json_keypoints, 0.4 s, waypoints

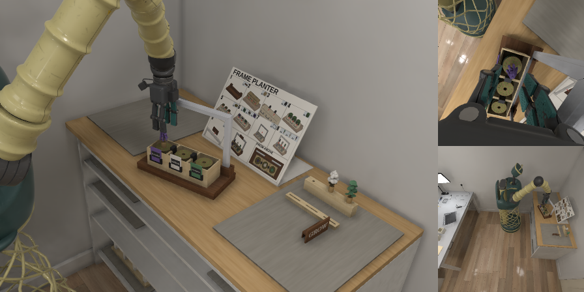R 615 -114 191, 1 -1 -100, 95 31 1, 46. Base. Camera -118 -1201 915, 57 63 -53, 76 -65 4
{"arm": {"points": [613.2, -112.7, 310.8, 583.0, -124.1, 190.5, 646.1, -103.3, 191.0]}, "base": [0.0, 0.0, 0.000]}

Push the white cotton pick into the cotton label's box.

{"arm": {"points": [652.3, -256.0, 315.4, 619.8, -264.3, 195.4, 685.5, -248.7, 195.5]}, "base": [-0.1, 0.0, 0.000]}
